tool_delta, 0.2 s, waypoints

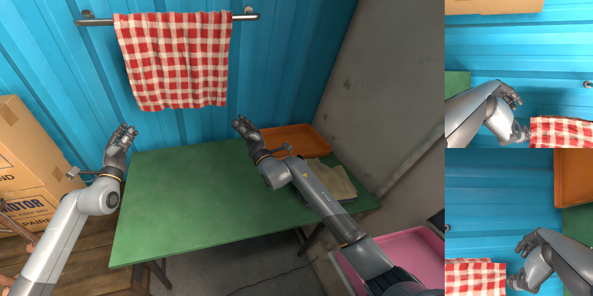R 56 369 547, -73 -52 44, 26 38 89, 45, tips 17 16 123, 26 77 125, 6 77 125, -15 78 121. L -295 352 478, 49 -53 70, 60 -38 -70, 45, tips 17 -16 123, 26 -77 124, 6 -77 125, -15 -77 121. Base. Head -12 42. Camera 600, 0 67 74, 100 0 0

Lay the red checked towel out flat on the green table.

R500502523500500500501t500499500i500500500r500499500 L499497523500500500500t500500500i500500500m500500500r500500500
